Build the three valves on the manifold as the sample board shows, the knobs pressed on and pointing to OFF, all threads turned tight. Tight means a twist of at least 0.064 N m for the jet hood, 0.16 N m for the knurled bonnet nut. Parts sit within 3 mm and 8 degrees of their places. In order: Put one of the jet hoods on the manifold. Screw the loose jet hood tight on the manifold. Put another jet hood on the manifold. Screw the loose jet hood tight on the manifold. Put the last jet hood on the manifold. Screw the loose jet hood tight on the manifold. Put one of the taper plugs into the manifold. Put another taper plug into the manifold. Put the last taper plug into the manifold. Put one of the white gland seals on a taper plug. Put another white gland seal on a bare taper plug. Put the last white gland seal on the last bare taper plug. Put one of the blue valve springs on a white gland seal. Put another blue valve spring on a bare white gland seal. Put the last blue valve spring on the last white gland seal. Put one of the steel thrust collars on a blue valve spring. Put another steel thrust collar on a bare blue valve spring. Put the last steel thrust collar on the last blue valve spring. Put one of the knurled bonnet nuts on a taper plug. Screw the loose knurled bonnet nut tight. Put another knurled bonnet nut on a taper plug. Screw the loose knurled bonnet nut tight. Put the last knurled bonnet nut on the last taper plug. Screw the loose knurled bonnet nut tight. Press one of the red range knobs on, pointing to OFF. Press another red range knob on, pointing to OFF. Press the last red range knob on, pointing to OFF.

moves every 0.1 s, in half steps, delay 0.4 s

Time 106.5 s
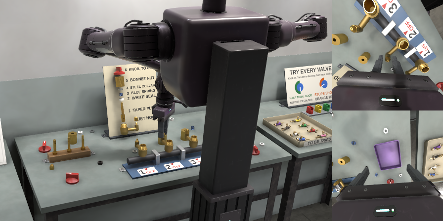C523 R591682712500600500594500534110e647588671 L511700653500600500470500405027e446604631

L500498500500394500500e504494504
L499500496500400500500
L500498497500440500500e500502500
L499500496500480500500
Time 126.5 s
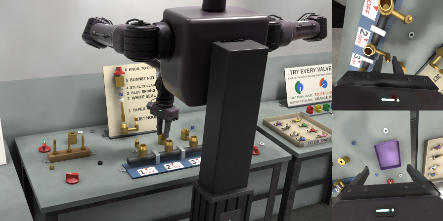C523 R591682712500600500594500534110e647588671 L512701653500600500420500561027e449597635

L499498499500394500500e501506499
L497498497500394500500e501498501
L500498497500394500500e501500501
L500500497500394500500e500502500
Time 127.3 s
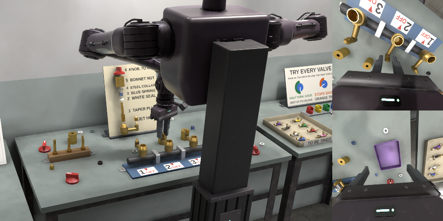C523 R591682712500600500594500534110e647587671 L511701653500600500442500418027e447605631

L499500499500394500500e499504499
L497500497500394500500e500500500
L497498497500402500500
L500498497500440500500
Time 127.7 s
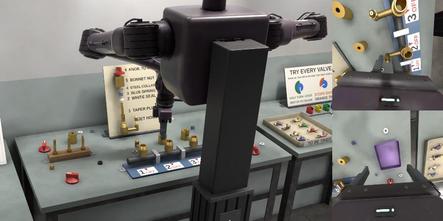C523 R591682712500600500594500534110e647587671 L511701653500600500529500404027e447605631

L500500497500478500500
hold
L500498497500500500483
hold
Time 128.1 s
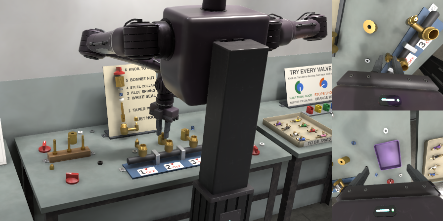C523 R591682712500600500594500534110e647587671 L511701653500600500583500444027e446606630

hold
hold
hold
hold
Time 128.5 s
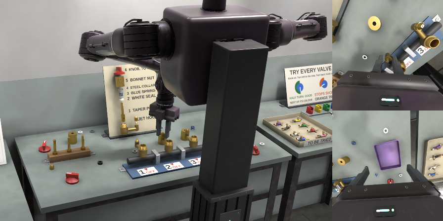C523 R591682712500600500594500534110e647587671 L511701653500600500588500452027e446607630

L499500499501508499495
L499500499501546499504e503482509
L499500499501588501500
L499500499501606501500
L500500497500608500500
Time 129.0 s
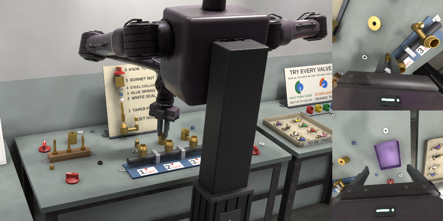C523 R591682712500600500594500534110e647587671 L511701653500600500588500452015e446607630

L500500497500610500500e514466517
L500500497500610500500
L500500497500608500500
L500500497501608499500e517466515
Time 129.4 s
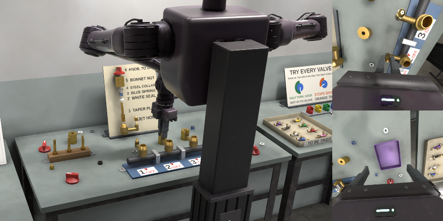C523 R591682712500600500594500534110e647587671 L511701653500600500550500413015e447602632

L500500497500610500500
L499498496500610500500
L499498496500608500500
L499498496500608500500e524462516
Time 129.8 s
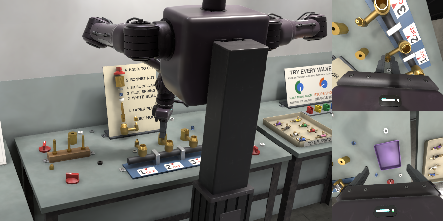C523 R591682712500600500594500534110e647587672 L511701653500600500470500405015e450595635

L499498496500610500500
L499498496500610500500e511484506
L499498496500610500500e500500500
L497498497500608500500e500498500
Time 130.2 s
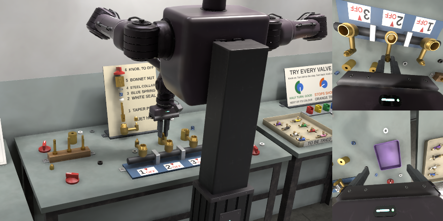C523 R591682712500600500594500534110e647587671 L511701653500600500409500458015e454587639

L497498497500610500500e501504501
L497498497500610500500e496504498
L497498497500610500500e501502501
L497498497500610500500e501504501
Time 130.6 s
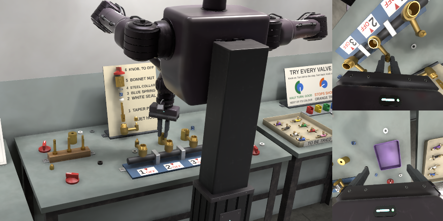C523 R591682712500600500594500534110e647587671 L512701653500600500408500539015e457583640

L501498499500610500500e506500503
L500498497500602500511e501502501
L500498497500564500500
L500498497500524500500
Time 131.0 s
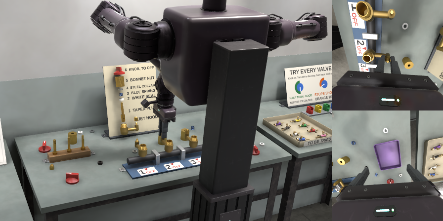C523 R591682712500600500594500534110e647587671 L511701653500600500466500594016e456583640

hold
hold
hold
hold
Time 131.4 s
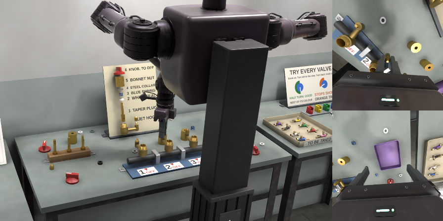C523 R591682712500600500594500534110e647586672 L511701653500600500533500594016e457583640

hold
Re500512500 L493482496501484499506
L485466492501470499500
L465460483500466500500
L447460476500464500500
L427472470500464500500
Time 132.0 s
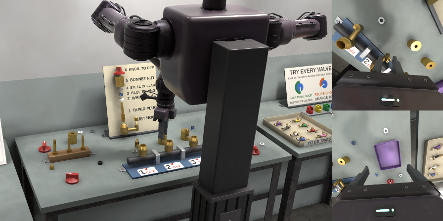C523 R591682712500600500594500534110e647586672 L511701653500600500535500594027e457583640

L417482468500466500500
L415492465500466500500e427504431
L415498465500464500500e423520419
L413502463500466500500e425532406
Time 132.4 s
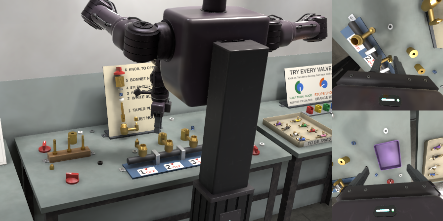C523 R591682712500600500594500534110e647588671 L505693650500600500511500599033e447579634

L413504463500466500500e435526402
L413508463499466501500e448528404
L413510466499464501500e459524404
L415514465500464500500e468520401
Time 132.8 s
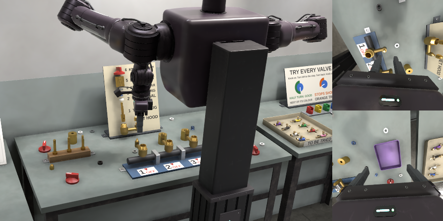C523 R591682712500600500594500534110e647588671 L486691643500600501484500599033e430579618

L416514466500466500500e475520403
L416514466500466500500e487514413
L415518465500466500500e492502425
L416520466500466500500e497510426
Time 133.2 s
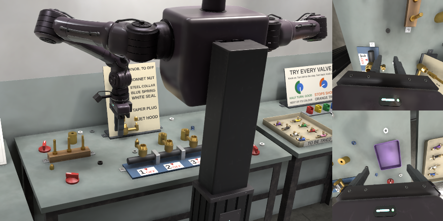C523 R591682712500600500594500534110e647588671 L467692636500600500459500591033e418584596

L416518466500464500500e502514432
L416520466500464500500
L417522468501466501500
L417524468500466503500
